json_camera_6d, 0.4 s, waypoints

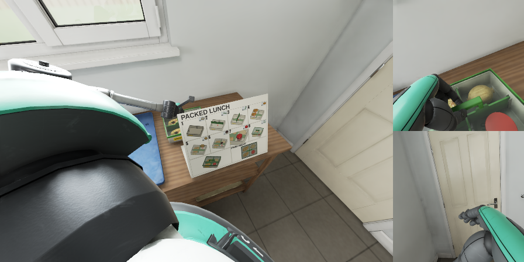R 424 -80 173, 10 -20 97, 95 -28 -15, 96, tips 15 -12 123, 21 106 124, 4 106 125, -13 107 122, -28 104 102. L -68 -80 745, 34 47 81, 32 76 -57, 0, tips 17 -39 123, 16 -60 125, 7 -45 62, -10 -43 56, -22 -41 51. Base. Head 40 48. Camera 1456, -1 -67 -75
{"right": {"position": [0.424, -0.080, 0.173], "rotation": [-0.309, -0.938, -0.160, 0.946, -0.285, -0.155], "gripper": 0.096, "thumb": [0.015, -0.012, 0.123], "index": [0.021, 0.106, 0.124], "middle": [0.004, 0.106, 0.125], "ring": [-0.013, 0.107, 0.122], "little": [-0.028, 0.104, 0.102]}, "left": {"position": [-0.068, -0.080, 0.745], "rotation": [0.885, -0.453, -0.106, 0.320, 0.757, -0.571], "gripper": 0.000, "thumb": [0.017, -0.039, 0.123], "index": [0.016, -0.060, 0.125], "middle": [0.007, -0.045, 0.062], "ring": [-0.010, -0.043, 0.056], "little": [-0.022, -0.041, 0.051]}, "base": [0.000, 0.000, 0.000], "head": [0.699, 0.838]}

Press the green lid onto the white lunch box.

{"right": {"position": [0.425, -0.083, 0.177], "rotation": [-0.308, -0.938, -0.157, 0.946, -0.285, -0.154], "gripper": 0.096, "thumb": [0.015, -0.012, 0.123], "index": [0.021, 0.106, 0.124], "middle": [0.004, 0.106, 0.125], "ring": [-0.013, 0.107, 0.122], "little": [-0.028, 0.104, 0.102]}, "left": {"position": [-0.070, -0.073, 0.754], "rotation": [0.887, -0.452, -0.093, 0.321, 0.748, -0.581], "gripper": 0.000, "thumb": [0.021, -0.075, 0.103], "index": [0.024, -0.024, 0.105], "middle": [0.007, -0.045, 0.062], "ring": [-0.010, -0.043, 0.056], "little": [-0.021, -0.041, 0.051]}, "base": [0.000, 0.000, 0.000], "head": [0.699, 0.838]}
